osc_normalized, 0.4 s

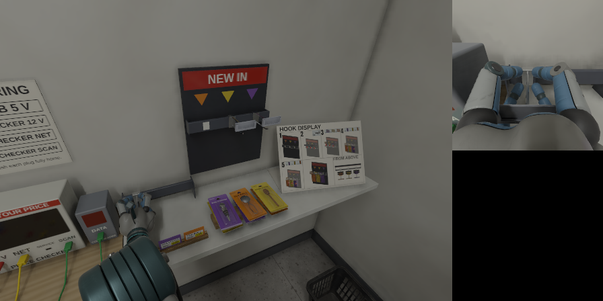R 557 498 83, 91 41 -7, 24 -67 -70, 33, tips 0 -27 157, 25 0 157, 0 25 157, -25 0 158. Base. Camera 30 164 608, 87 1 -50, 1 -100 0

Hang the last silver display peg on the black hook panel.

[0.000, 0.000, 0.000, 0.000, 0.000, 0.000, 0.76, 0.000, 0.031, 0.000, -0.036, 0.000, 0.000, 0.000, -0.036, 0.000, 0.036, 0.000, 0.000, 0.000, 0.000, 0.000]
